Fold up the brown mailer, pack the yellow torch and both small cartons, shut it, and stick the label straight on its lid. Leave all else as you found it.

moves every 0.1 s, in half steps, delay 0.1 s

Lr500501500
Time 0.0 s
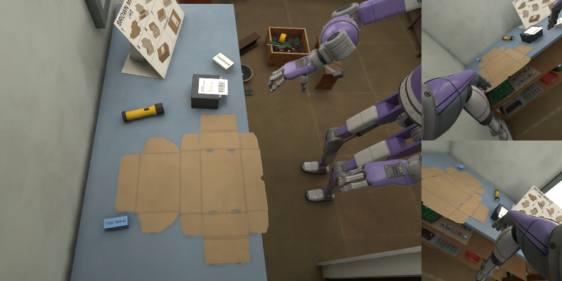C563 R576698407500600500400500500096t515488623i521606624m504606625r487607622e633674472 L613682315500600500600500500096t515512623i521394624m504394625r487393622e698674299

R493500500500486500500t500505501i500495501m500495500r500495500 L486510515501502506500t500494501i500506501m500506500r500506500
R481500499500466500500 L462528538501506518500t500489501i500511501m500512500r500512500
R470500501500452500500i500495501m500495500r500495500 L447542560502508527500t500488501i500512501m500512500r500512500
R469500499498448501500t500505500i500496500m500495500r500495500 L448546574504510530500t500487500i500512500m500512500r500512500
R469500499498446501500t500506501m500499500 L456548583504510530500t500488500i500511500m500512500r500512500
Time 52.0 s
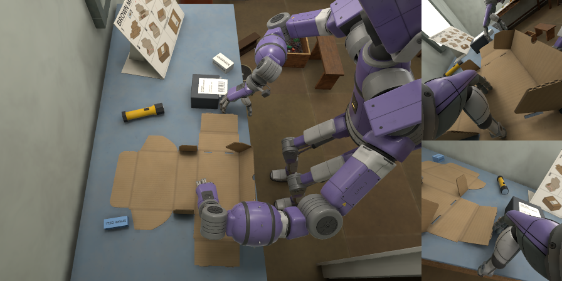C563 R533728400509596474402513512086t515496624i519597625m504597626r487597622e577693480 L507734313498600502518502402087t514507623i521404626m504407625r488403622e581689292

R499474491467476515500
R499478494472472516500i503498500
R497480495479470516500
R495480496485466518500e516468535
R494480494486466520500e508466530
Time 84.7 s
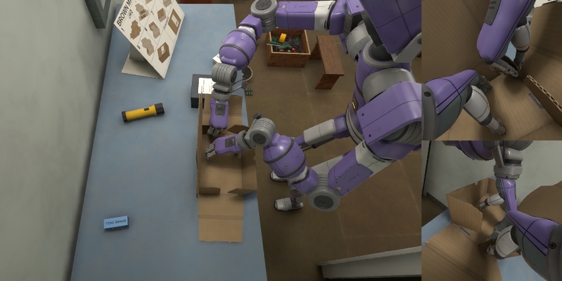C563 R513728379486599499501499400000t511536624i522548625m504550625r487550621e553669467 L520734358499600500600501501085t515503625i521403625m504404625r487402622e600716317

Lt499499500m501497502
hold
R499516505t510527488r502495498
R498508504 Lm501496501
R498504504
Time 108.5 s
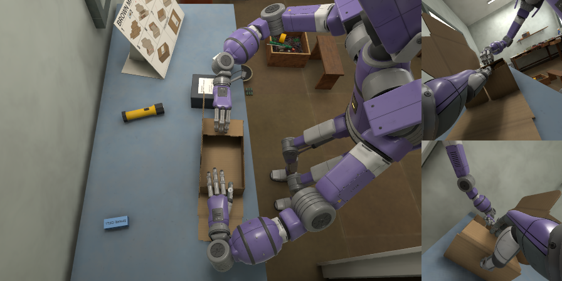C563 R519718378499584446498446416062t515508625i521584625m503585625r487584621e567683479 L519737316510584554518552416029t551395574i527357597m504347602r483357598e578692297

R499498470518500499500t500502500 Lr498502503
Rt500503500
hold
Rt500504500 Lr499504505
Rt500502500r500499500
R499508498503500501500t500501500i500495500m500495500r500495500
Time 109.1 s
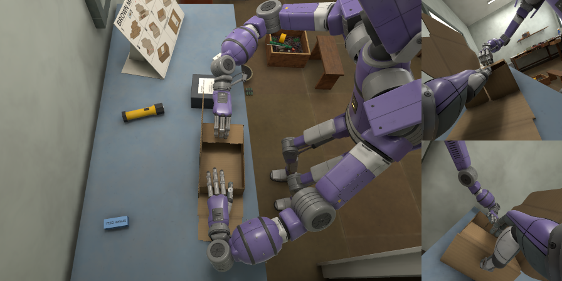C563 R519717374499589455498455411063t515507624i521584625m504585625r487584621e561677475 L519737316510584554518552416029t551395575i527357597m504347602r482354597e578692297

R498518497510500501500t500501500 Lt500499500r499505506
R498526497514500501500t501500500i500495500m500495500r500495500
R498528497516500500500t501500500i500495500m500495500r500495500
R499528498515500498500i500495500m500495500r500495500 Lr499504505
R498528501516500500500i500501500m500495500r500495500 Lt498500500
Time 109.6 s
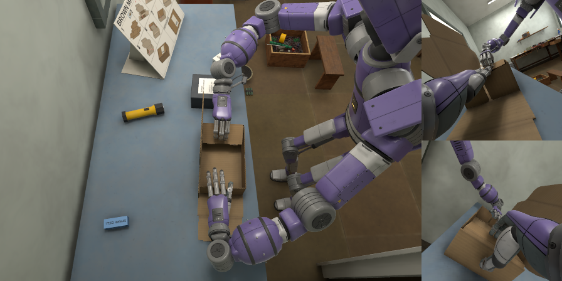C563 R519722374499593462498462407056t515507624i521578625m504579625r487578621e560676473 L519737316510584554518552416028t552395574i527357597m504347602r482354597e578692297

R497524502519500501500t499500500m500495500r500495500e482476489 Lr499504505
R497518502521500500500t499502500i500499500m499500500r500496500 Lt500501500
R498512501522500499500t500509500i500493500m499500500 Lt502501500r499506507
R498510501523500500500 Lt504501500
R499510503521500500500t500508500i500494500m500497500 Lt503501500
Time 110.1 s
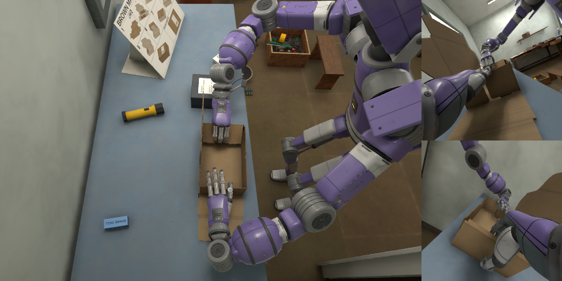C563 R519727375500598478498478402050t515510624i521575625m504574625r487571621e555671470 L519736316510584554518552416028t551395574i527357597m504347602r482353595e579692297

R500512504513500499500t500507499i500494499m501495499
R499512505509500499500t500506499i500494499m500495499 Lt501501501r499505505
R500512507509500499500t500505499i500494499m500495500 Lt500501501
R500510507507500500500t500504500 Lr499505505
R500510507t500505499i500495499m500496500 Lt500501502r499504504
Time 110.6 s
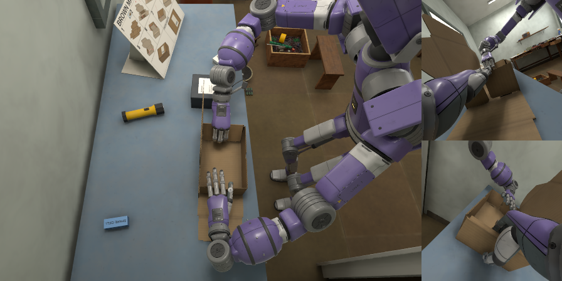C563 R519730377500600490498490401032t516521624i521567625m504569624r487571621e553667467 L519737316510584554518552416028t552395573i527357597m504347602r483356599e578692297

R499508510498500501500t500506499i500494499m500496499r500499500
R500504512496500500500t500507499i500494499m500496499
R499502510493500500500t500506499i500494499m500496499 Lt500501502r499503503
R499500505493500500500t500506499i500494499m500496500r500499500 Lr498502502
R498500504493500500500t500506499i499492499m500496500
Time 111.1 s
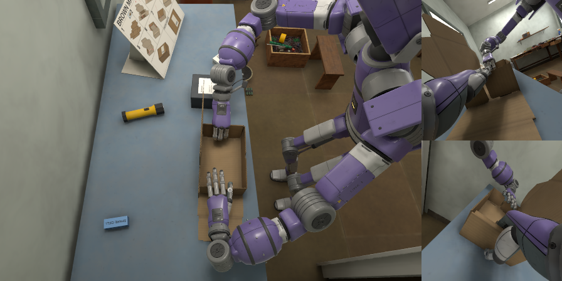C563 R519731379499599489498489401018t516530622i521562624m504563624r487570621e554669469 L519737316510584554518552416028t550395574i527357597m504347602r483357599e578692297

R498500504493500500500t500506499i499492498m500496499r500499500
Rt501507499i499490498m500495499r500499500 Lr499502502
Rt501508498i500490497m500494499r500498500 Lr499501502
Rt501509498i500489497m501493499
Rt501511497i500488496m501493498r500498500
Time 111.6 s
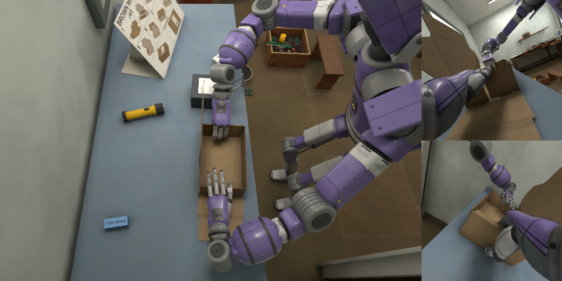C563 R519731379500599484498484401009t516535622i521558625m504559625r487568621e556670471 L519737316511584554518552416028t550395574i527357597m504347602r482355597e578692297

Rt501512496i499487496m501493498r500498500
Rt501514495i499487495m500493497r500498500
Rt501515494i499486495m500492497r500498500
Rt501516494i499486495r500498500
R500498500493500500500t502517494i499485495m500492497r500497499 Lr499504505
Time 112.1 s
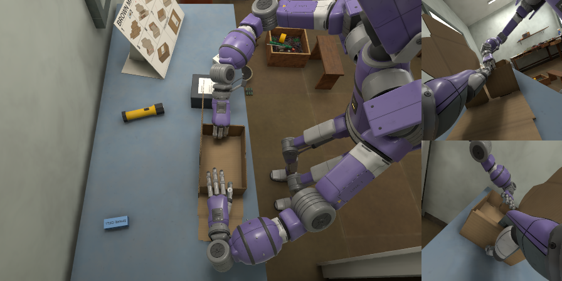C563 R519731379500599484498484401006t516536622i521556625m504557625r487565621e556670471 L519737316510584554518552416028t550395574i527357597m504347602r482354597e578692297

R500498500491500501500t502519493i499484494m500491497
R500498500497500499500t502521491i499483493r500498500 Lt501501501r499504505
R498498497509500499500t502522491i498482493m501490496 Lr498505505
R500500496516500500500t503523490i498482492m501490495r500499500e483472482
R498500497516500500500t503524489i499481492m501490495r500497499
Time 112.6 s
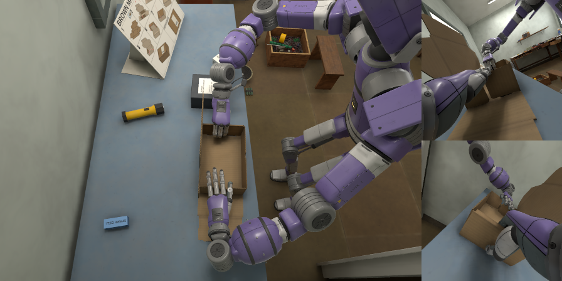C563 R519731379500599485498485401004t515536622i519555625m504555626r487562621e555669470 L519736316510584554518552416028t550395574i527357597m504347602r482355598e578692297

R498500497512500500500t504526488
Rt503527487i498481491m501490495 Lr499503503
Rt502529486
R501500502t502531486r500499500
Rt503531485i494480490m501490495 Lr499502502
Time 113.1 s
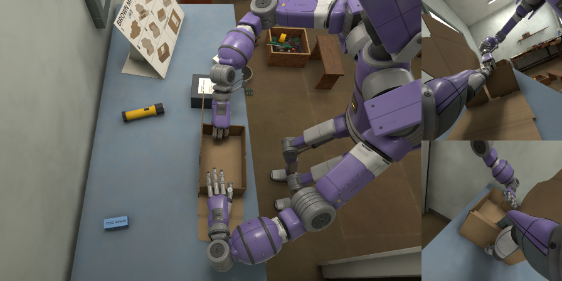C563 R519731379500600492497492400003t517536623i525554626m504554625r487559620e553667468 L519737316510584554518552416028t550395574i527357597m504347602r482357599e578692297

Lr499501502
Rt503532484i495478489m500489495r501498500
Rt504533483i496477488m500488494
hold
Lr499503504
hold
Lr498503503
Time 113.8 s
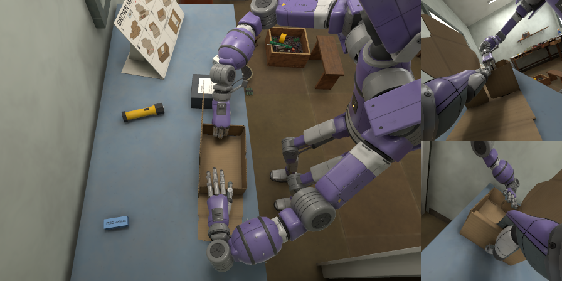C563 R519731379500600491498491400003t516537623i522554626m504555626r488557620e553667469 L519736316510584554518552416028t550395575i527357597m504347602r483353595e578692297

R498498501490500499500t503525488i497481491m500490495
R500498504474500499500t502519492i497485493m500492496r499500501 Lt501500500r498505506
R500498507465500499500t501515495i498487495m500493497r499501501 Lr498506506
R500498507463500500500t501512496i499489496m501494498
R497498506468500500500t502509497i500490496m501494497r500499500 Lt502500500
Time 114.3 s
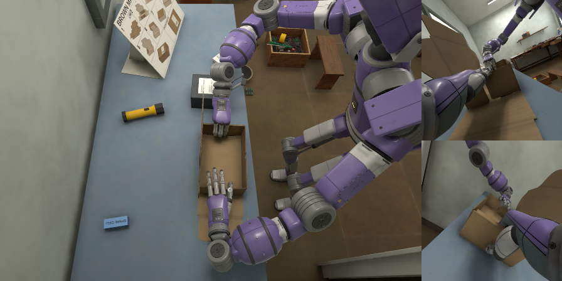C563 R519730379500597474498474403004t515537623i521555626m504556626r487558621e558673473 L519736316509584554518552417029t551395575i527357597m504347602r482354596e578692297

R497500506468500500500t502508497i498490496m500495497 Lt504501500r498505504
R499498505475500501500t502509497i498492497m500497498 Lr498506505
Rt502510498i499493498 Lr498505503
R499500503493500500500t502511498i500493498 Lr498505504
Rt502511498i500494498m500498499r500499500 Lt501500500r498503501
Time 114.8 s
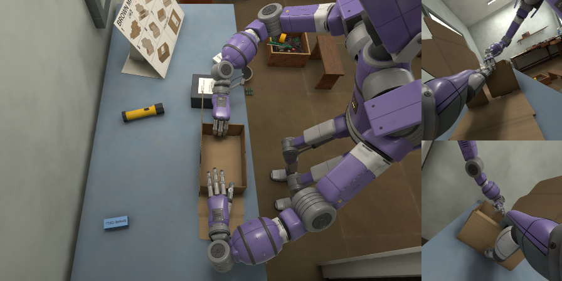C563 R519730379499591459498459409010t515530624i521555626m504555626r487558621e564681476 L519737316509584554518552416029t554395574i527357597m504347602r482356599e578692297

Lt502501501r499503501
Rt503521493i499490496m500496498 Lt502502502
R501502502t505531487i499484493m500493496r500497499 Lr499501501
R501504502t505533486i499483493m501492496 Lt502503503
R501506502493500500500r501497499 Lr499499499
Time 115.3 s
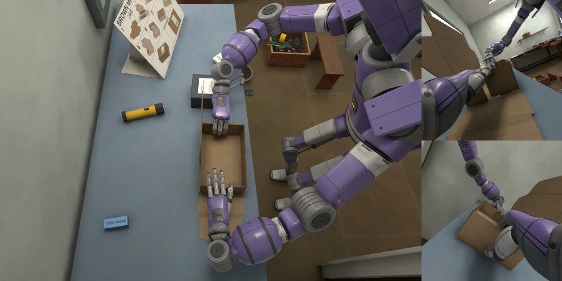C563 R519730380499591459497459409007t515532624i521554624m504554625r487556621e564681476 L519737316511584554519551416028t555395573i527357597m504347602r482358598e578692297

R501510502t505530487 Lt502503504r499500500
R503516501490498499500m500494497
R503520501 Lr499499500
R503524501490498499500 Lr500500502
Rt503529488i498483493m500492496r500497499 Lt502503504r500500502
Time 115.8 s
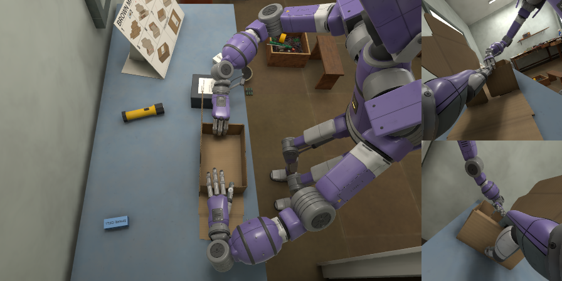C563 R519730380498591458497458409007t516532623i522553624m504553625r488556621e564682476 L519737316511583554519551416029t555395574i527357597m504347602r482356597e578691297

hold
hold
Lt502503503
R504524502 Lt502503503
R504526502t502527490i496486495m501494497e512522497
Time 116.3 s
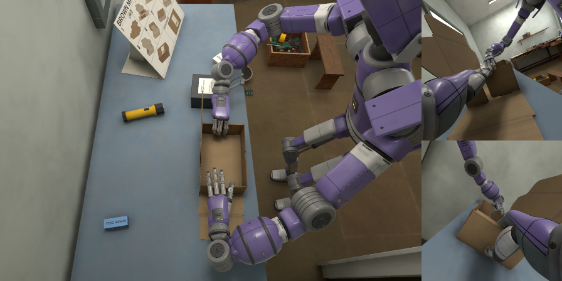C563 R519730380499591458496458409006t516532623i524553624m504552625r488555621e564682476 L519736316511583554519552416030t555396575i527357597m504347602r482355597e578691297

R504528502t502524491i496487495m501495497
R504532502t502522492i496488495 Lt502502502
R503534501t502521493i498487495r500499500 Lr499503503
R501536502t502520494i499488496m500496498
R501536502
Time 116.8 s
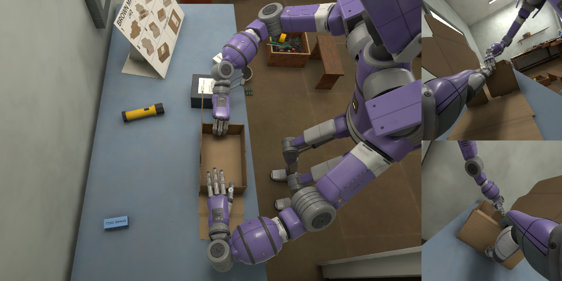C563 R519730380498591458497458409007t515531623i521554625m504552624r488555621e564681476 L519736316511583554519552416030t554396575i527357597m504347602r482356598e578691297

Rt502519494i499488496 L501512502497500499500t502502502r500502503
R502538503i499488496r500498499
Rt502519495
Lr500502503
hold
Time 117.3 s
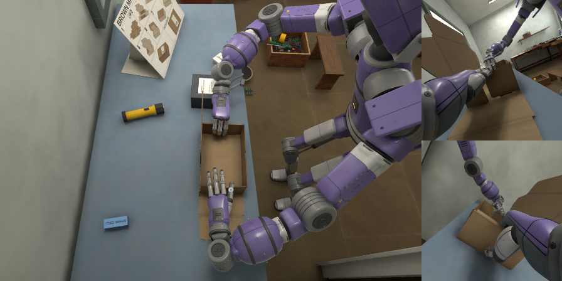C563 R519730380498591458497458410008t515531623i522555625m504552624r488555621e564681476 L519736316511584554519551416030t554396575i527357597m504347602r482355597e578692297

R503534501t501518495r500499500 Lt502501501r500502503
R503526501t501517495i499488496 L500514500r500503504
R503520501m500497499 Lt504501500
R501516502t501516496 Lr500504505
R503510501i498489497 Lt504502500
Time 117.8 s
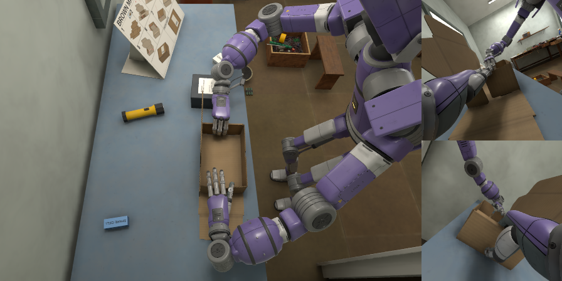C563 R519730380498591458497458409008t515531623i522555625m504553625r488555621e564681476 L519736316510584554519552416030t556396575i527357597m504347602r483352594e578692297

R503506501r500498499 Lt502501501
R501506502
Ri499489496 Lr499504505
R502508503 Lt503502501r498504505
R502512503 Lt502501501r498505505
R502516503
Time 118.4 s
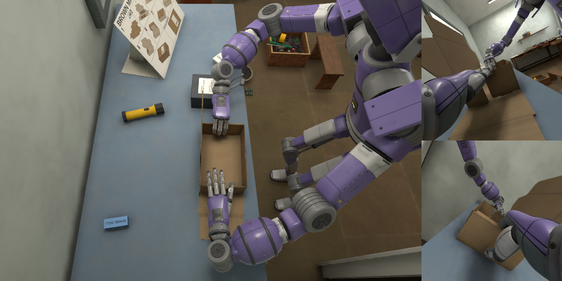C563 R519730380499591458497458410009t515530624i521554625m504553625r487555621e564681476 L519736316510584554518552416030t556396575i527357597m504347602r483352594e578692297

R502522503
R502526503 Lt501501501r499505504
R502530503 Lt499501502r499505504
R502532503 Lt500501502r499505505
Lt503502502
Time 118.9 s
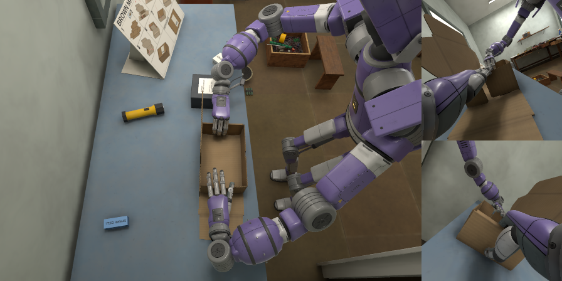C563 R519730380498590457497457410009t515530624i521555625m504553625r487555621e565682476 L519737316511584554519551416029t555395574i527357597m504347602r482358600e578692297

Lr500503503
Lr500502503
Lr500502502
L499496503t503503502r500501502
L500470504496500498500
L500444512490496499500r500501501
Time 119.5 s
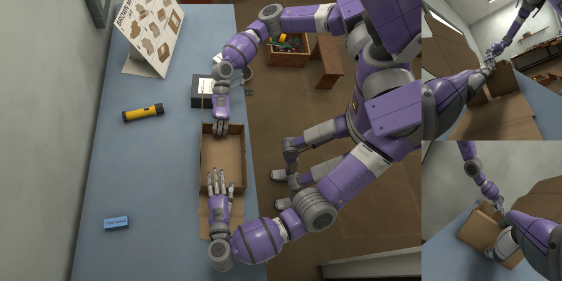C563 R519730380498590457497457410008t515531624i521555625m504553625r487555621e565682476 L519735316511584553519551416030t555397575i527357597m504347602r482359601e579692297

L503428521483490498500t504502500r500499499
L507422535477484500500t501500500
L507416549468480500500t500499499r500496497
L509418560462478501500t497498499r500497497
L509432564459476501500t497498499
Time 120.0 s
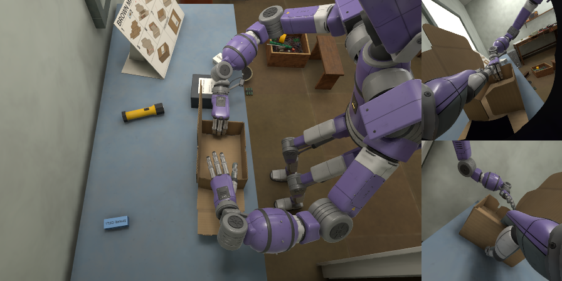C563 R519732381498589455498455411005t515534623i521553625m504554625r487555621e566684476 L520716324506593535530532410031t558398575i527357597m504347602r482356599e591696291

L509444568456472500500
L509454568457472502500r500501500
L507462556464478502500r500497496
L502480531482488501500
L501496509496496500500
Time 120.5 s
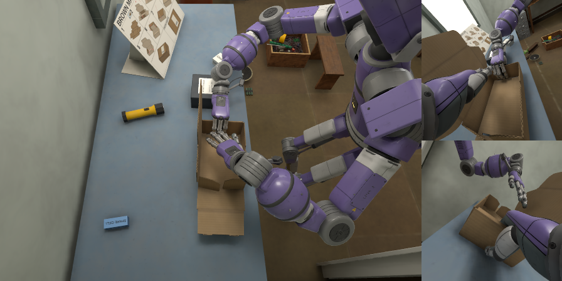C563 R519732381498589455498455411005t515534623i521553625m504554625r487555621e566684476 L523703339500600500549500413030t555396574i527357597m504347602r483358602e588692289

L499502498
hold
hold
Lr500501500
Lt509506503i499504505m500502502
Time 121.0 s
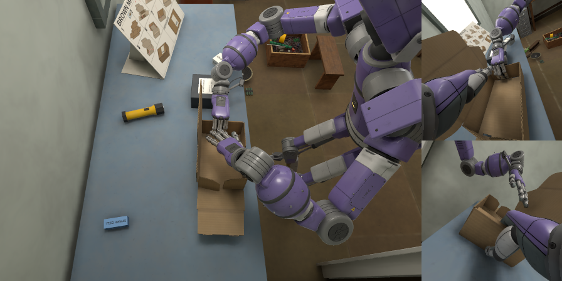C563 R519732381498589455498455411005t515534623i521553625m504554625r487555621e566684476 L523703339500600500549500413030t555396574i527357597m504347602r483358601e589692289

Lt522529518i498510511m500511510r500501501
Lt516559537i496525521m500526518r502512508
Lt484583545i495532522m499533517r504524514
Lt446586532i497524514m500531511r504525514
Lt449559514i498514507m500521506
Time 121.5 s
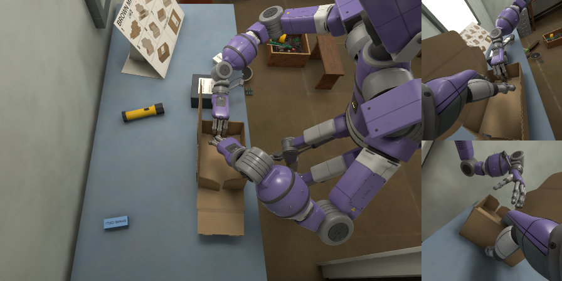C563 R519732381498589455498455411005t515534623i521553625m504554625r487555621e566684476 L523703339500600500549500413070t564466618i522385620m504378621r486379616e589693289

Lt465528501m500511503r501510503
Lt486513497r500506501
Lt492506498
hold
Rt502512497r500499500
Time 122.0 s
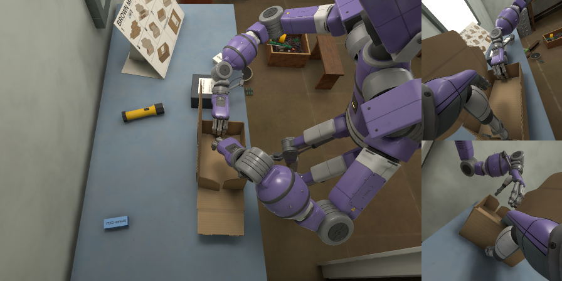C563 R519732381498589455498455411005t515534623i521553625m504554625r487555621e566684476 L523703339500600500549500413096t516512623i521394624m504393625r487393621e589693289

R503510494t501511497i499492497m501496498
R503504494t501510497i499493497
R503498494m501497498
R504494495r501498499
R503490498t501509497
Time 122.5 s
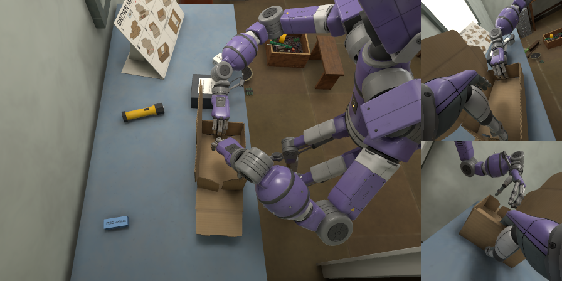C563 R519732380499589455498455411005t515533623i521553625m504554625r487555622e566684476 L523704339500600500549500413096t515513623i521394624m504393625r487393621e589693289

R502488499t501509498
R500492500
Rm500497499r499500500
hold
hold
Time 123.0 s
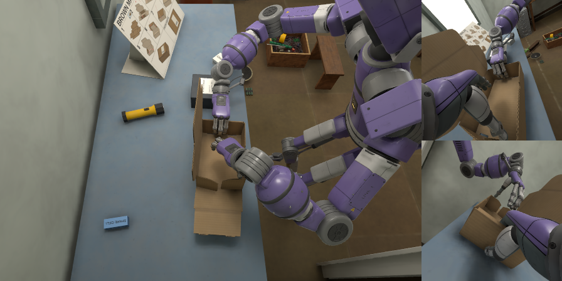C563 R519730380499589455498455411006t516533624i520553625m505554625r487555621e566683476 L523703339500600500549500413096t515513623i521394624m504393625r487393621e589693289

R501500497505500501500i500493498r501499500 L505506520t500496501i500509501m500505500r500505500
R501502497512500500500e483476498 L510510538503500501500t500490502i500514502m500511500r500511500
R500502496514500501500 L513512550t500489501i500514501m500512500r500512500
R499502498516500500500 L512510549503500501500t500488500i500505500m500512500r500511500
R501500497516500500500 L513510550504500502500t500496500i500503500m500505500r500506500
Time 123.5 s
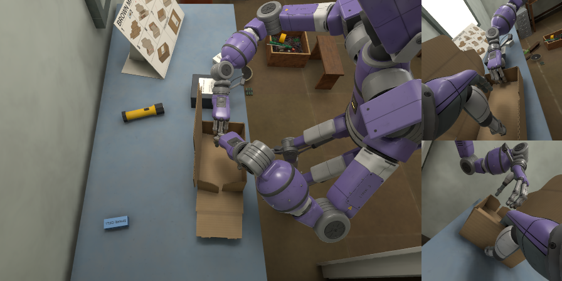C563 R519730380499593464498464407006t516533624i521553626m504554625r488555622e562678475 L525705347499600502549502413077t515500625i521409626m504406625r487406621e588695292

R501502497514500501500 L512510544t500496500m500504500r500504500
R501502497510500501500 L507508528t500493500i500504500
Lt500499500i500501500
L501500502t500494500i500503500m500503500
Lt500502500i500499500m500501500
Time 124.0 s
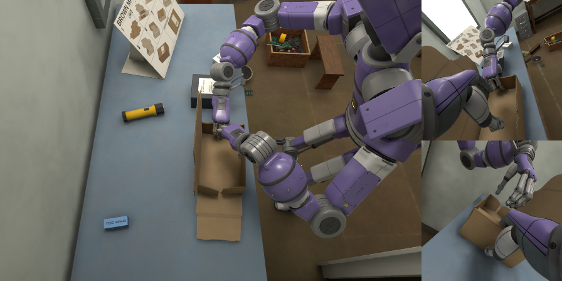C563 R519731379499596471498471404006t516533624i521553626m504554625r488555622e559675474 L526707354498600503549503413069t515495625i521412626m504410625r487410621e588698294

L500500500t500501500
Lm500499500
L505504509500494500500
R500504500 L517506525501484502500
R500506500500500500500 L525510539501476502500
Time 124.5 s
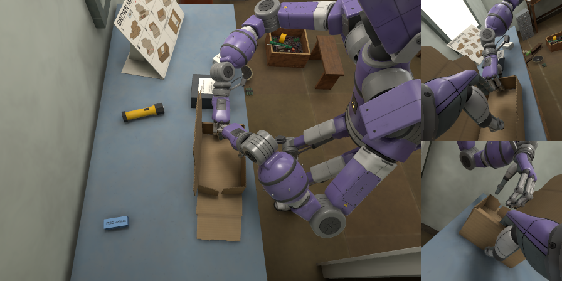C563 R519731379499596471498471404006t516533624i521553626m504554625r488555622e560675474 L527707355498600503552503415069t515495625i521411626m504411625r487410621e588698294

R502508499502500499500 L529510543504474502500
L530510545504472502500
R500504500 L528510544502472503500
L528510544501472502500
L527510542503474501500
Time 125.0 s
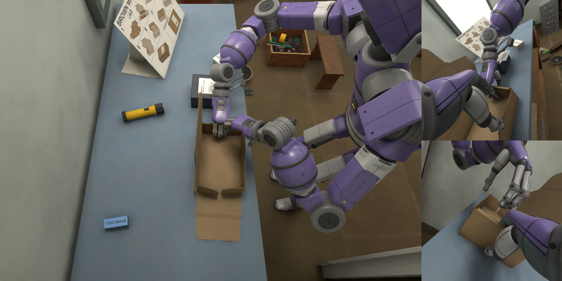C563 R519732379499596472498472404006t516533624i521553626m504554625r488555622e559675474 L534710366495600504571507429069t515495625i521411626m504411625r487410621e593704299

L527510542503474501500
L528510544501472502500
L523508535501478502500
L511504519
hold
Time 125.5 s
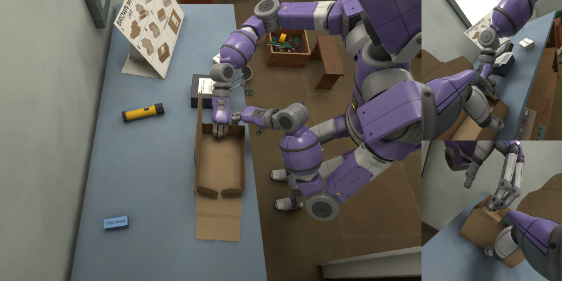C563 R519732379499596472498472404006t516533624i521553626m504554625r488555622e559675474 L541712375493600505584508446069t515495625i521411626m504411625r487410621e595711309

L500500500500500500500
hold
L500500500
L499506498
R500502500 L499516498
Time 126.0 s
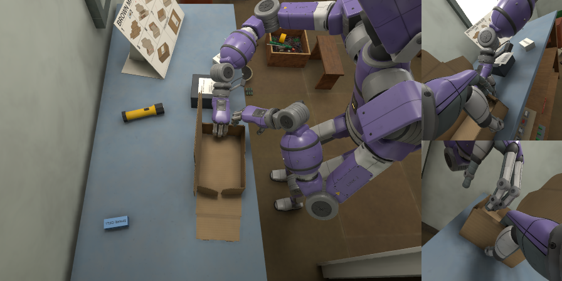C563 R519732379499596472498472404006t516533624i521553626m504554625r488555622e559675474 L541712376493600505584509446069t515495625i521411626m504411625r487410621e595711309

R500500500t501510497m500498499 L502522499
L500518500
L500514500
L500516500
L500516500
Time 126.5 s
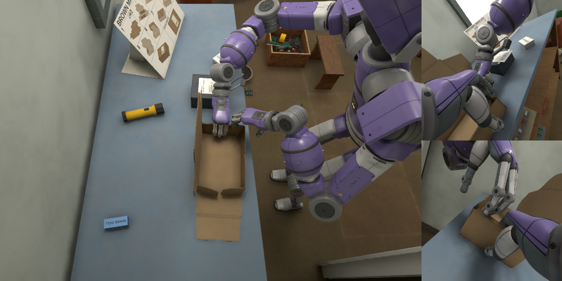C563 R519732379499596472498472404006t516533624i521553626m504554625r488555622e559675474 L541715376491599505584510447069t515495625i521411626m504411624r487410621e598712308

hold
L501514497m500498502
hold
hold
hold
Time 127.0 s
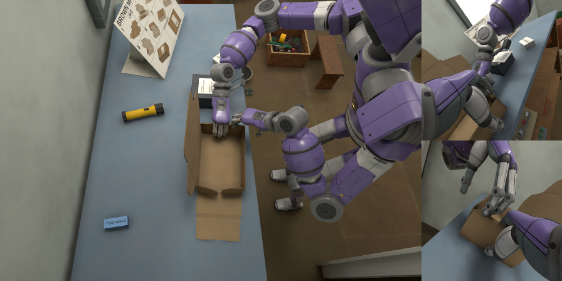C563 R519732379499596472498472404006t515533624i521553626m504554625r488555622e559675474 L541715376490599506584511447069t515495625i521411626m504411624r487410621e599712308

R500500500500500500500t501505499i500496499m500499500 Lm500498503
Rt500499500i500499500m500499500r500499500 L499516498
Ri500501500m500501500r500501500 L499518498m500497503
R500500500t500499500i500502500m500502500r500502500 L500520500
Rt500498500i500502500m500503500r500503500 L502522499
Ri500502500 L502522499m499496503
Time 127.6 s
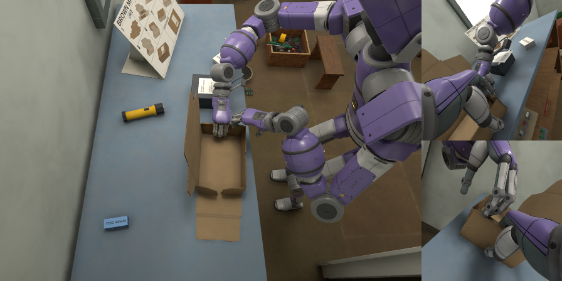C563 R519731379499596472498472404010t515531624i521555626m504556626r488556622e559675474 L541715376490599506584512447069t515495625i521411626m504412625r487410621e600712308

L501522497m500495503
Rt500501500i500504500m500504500r500504500
Rt500502500i500504499r500503500 L499522498
Rt500503500
hold
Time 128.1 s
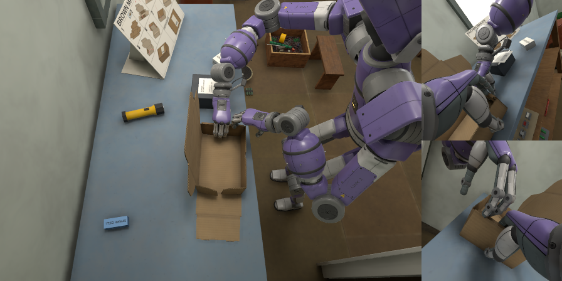C563 R519731379499596472498472404014t515530624i521559626m504560626r488560622e559675474 L541715376489599506584513447069t515495625i521411626m504412625r487410621e600712307

Rt500503500 Lm500494503
hold
Rt500503500
hold
Lm500493502
Rt500503499
hold
L500526500m500493502
Rt500504499 L500532500
L499538498m500492503
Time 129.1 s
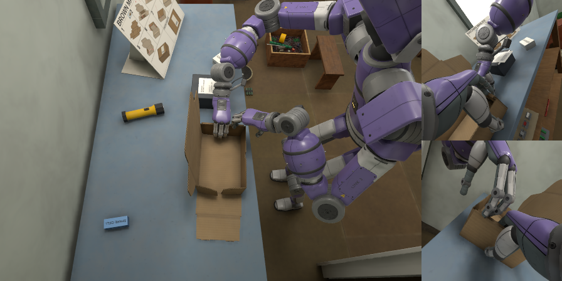C563 R519731380499596472498472404014t515532625i521560625m504561626r488561622e559675474 L541716376488599506584513447069t515495625i521411626m504411625r487410621e600712307

R495502499 L499544498
R495502499 L499546498
hold
Rt500505499 Lm501491505
hold
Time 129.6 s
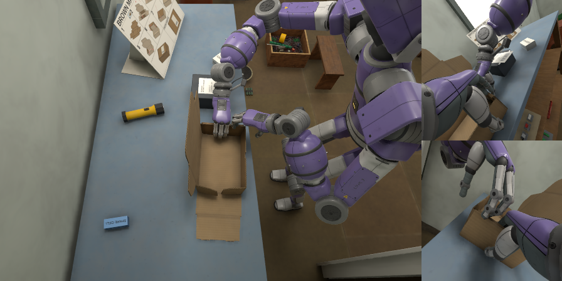C563 R519731379499596472498472404014t515532625i521560625m504561626r488561622e559675474 L541717376485599507583516447069t515495625i521411626m504412623r487410621e602713306

hold
Lm501490506
hold
L499544498494500482500
Rt500505499 L499550498m501491505
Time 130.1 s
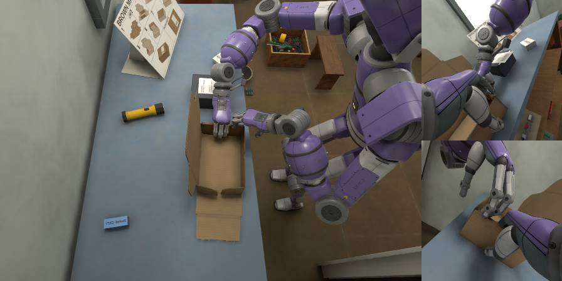C563 R519731380499596472498472404014t515532625i521560625m504561626r488561622e559675474 L541716376485599507583517447069t515495625i521411626m504412624r487410621e603713306

L499552498
Rt501506498 L499552498
hold
hold
hold
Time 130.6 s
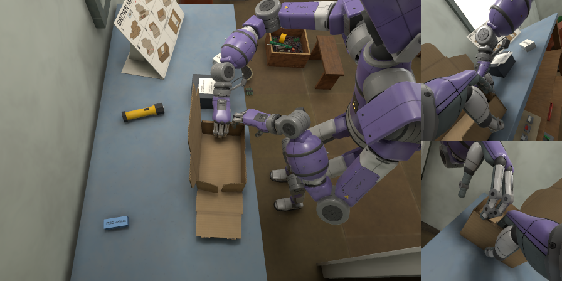C563 R519731380499596472498472404014t515532624i521560625m504561626r488561622e559675474 L541717377484598509583518447071t515495625i521411626m507409624r487410621e604713306

Rt501507498 Lm498495506
L496544493m498496506
L497534490
Rt501508498 L496524489m497497505
L496514493
